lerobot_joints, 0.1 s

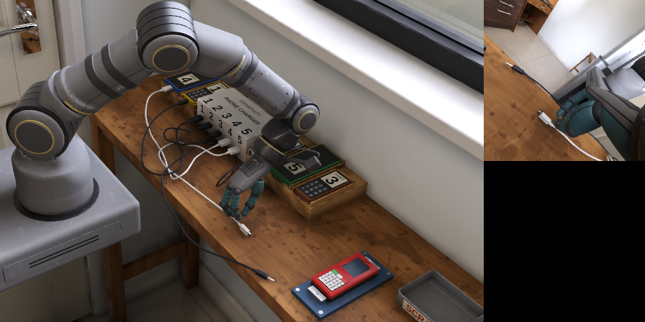R joints 43 44 26 95 153 -87 -3, 342 -179 837, -7 1 -100, -100 5 7, 5, tips 13 33 103, 18 49 104, 3 51 104. Torso joints 523. Base. Camera -267 -941 1689, 50 63 -60, 81 -59 5
{"j1.pos": 43.4, "j2.pos": 44.3, "j3.pos": 25.5, "j4.pos": 95.1, "j5.pos": 152.8, "j6.pos": -87.0, "j7.pos": -3.0, "grip.pos": 6, "thumb_x.pos": 13.0, "thumb_y.pos": 32.5, "thumb_z.pos": 102.9, "index_x.pos": 17.5, "index_y.pos": 48.7, "index_z.pos": 104.4, "middle_x.pos": 3.4, "middle_y.pos": 50.8, "middle_z.pos": 104.4, "t1.pos": 523.3, "forward.pos": 0.0, "left.pos": 0.0, "turn_left.pos": 0.0}

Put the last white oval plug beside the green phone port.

{"j1.pos": 38.1, "j2.pos": 55.3, "j3.pos": 22.5, "j4.pos": 81.5, "j5.pos": 150.4, "j6.pos": -100.1, "j7.pos": -4.2, "grip.pos": 0, "thumb_x.pos": 16.0, "thumb_y.pos": 52.5, "thumb_z.pos": 93.9, "index_x.pos": 16.5, "index_y.pos": 34.7, "index_z.pos": 98.4, "middle_x.pos": 3.4, "middle_y.pos": 43.8, "middle_z.pos": 101.4, "t1.pos": 523.2, "forward.pos": 0.1, "left.pos": 0.0, "turn_left.pos": 0.0}
